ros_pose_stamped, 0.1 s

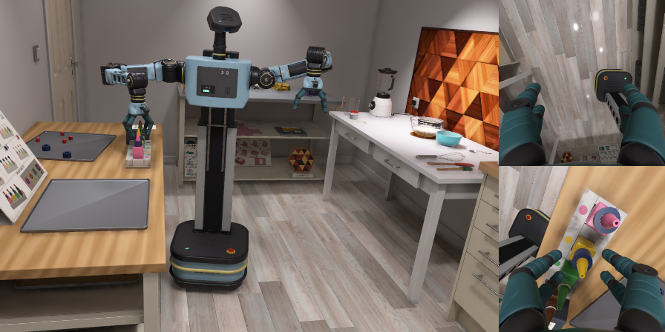R 420 -305 970, -2 1 -100, 65 -76 -2, 55, tips 18 -36 131, 19 36 131, -19 37 131, -19 -35 131. L 388 419 1123, 0 0 -100, 0 -100 0, 112, tips 19 66 131, 19 -66 131, -19 -66 131, -19 66 131. Base. Camera 2204 143 1482, -94 2 -33, 0 100 7
right_pose: {position: {x: 0.4203, y: -0.3050, z: 0.9696}, orientation: {x: -0.939, y: -0.344, z: 0.006, w: 0.007}}
right_gripper: {position: 0.0553}
right_thumb: {thumb_x: 0.0182, thumb_y: -0.0356, thumb_z: 0.1313}
right_index: {index_x: 0.0186, index_y: 0.0359, index_z: 0.1309}
right_middle: {middle_x: -0.0186, middle_y: 0.0365, middle_z: 0.1310}
right_ring: {ring_x: -0.0186, ring_y: -0.0352, ring_z: 0.1311}
left_pose: {position: {x: 0.3885, y: 0.4191, z: 1.1233}, orientation: {x: 1.000, y: 0.000, z: -0.001, w: 0.000}}
left_gripper: {position: 0.1117}
left_thumb: {thumb_x: 0.0186, thumb_y: 0.0661, thumb_z: 0.1311}
left_index: {index_x: 0.0186, index_y: -0.0661, index_z: 0.1310}
left_middle: {middle_x: -0.0186, middle_y: -0.0661, middle_z: 0.1310}
left_ring: {ring_x: -0.0186, ring_y: 0.0661, ring_z: 0.1310}
base: {forward: 0.0000, left: 0.0000, turn_left: 0.000}

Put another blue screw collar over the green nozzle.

right_pose: {position: {x: 0.4234, y: -0.3385, z: 1.0080}, orientation: {x: -0.895, y: -0.445, z: 0.005, w: -0.001}}
right_gripper: {position: 0.0547}
right_thumb: {thumb_x: 0.0183, thumb_y: -0.0356, thumb_z: 0.1312}
right_index: {index_x: 0.0186, index_y: 0.0356, index_z: 0.1312}
right_middle: {middle_x: -0.0186, middle_y: 0.0351, middle_z: 0.1309}
right_ring: {ring_x: -0.0186, ring_y: -0.0357, ring_z: 0.1313}
left_pose: {position: {x: 0.3884, y: 0.4192, z: 1.1233}, orientation: {x: 1.000, y: 0.000, z: -0.001, w: 0.000}}
base: {forward: -0.0001, left: -0.0001, turn_left: 0.000}
